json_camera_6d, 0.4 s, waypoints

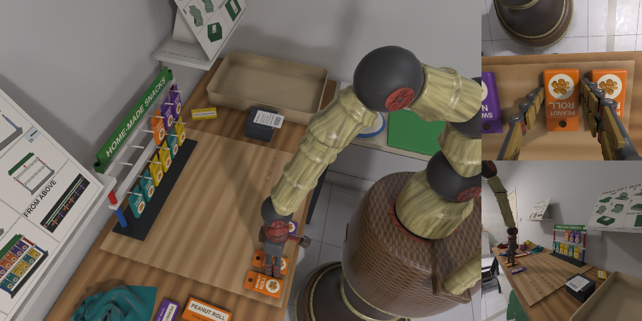R 108 311 1077, 6 67 74, -29 72 -63, 59. Base. Camera 1832, 2 -65 -76
{"arm": {"position": [0.108, 0.311, 1.077], "rotation": [0.954, 0.178, -0.242, -0.293, 0.723, -0.626], "gripper": 0.059}, "base": [0.000, 0.000, 0.000]}

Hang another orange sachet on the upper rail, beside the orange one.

{"arm": {"position": [0.108, 0.312, 1.078], "rotation": [0.954, 0.179, -0.239, -0.293, 0.722, -0.627], "gripper": 0.045}, "base": [0.000, 0.000, 0.000]}
